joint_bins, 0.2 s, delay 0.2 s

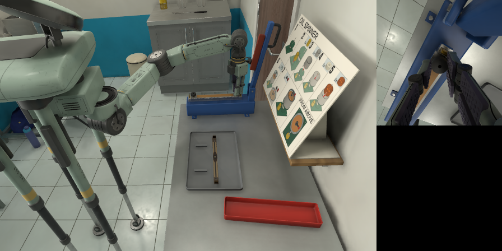R joints -61 100 79 70 -96 -104 144, 776 264 121, 0 0 -100, 43 -91 0, 24. Torso joints 609. Base. Camera 554 -779 778, -2 77 -63, 100 -4 -8

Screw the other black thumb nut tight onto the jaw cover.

127 132 133 128 123 131 45 82 128 128 128 128
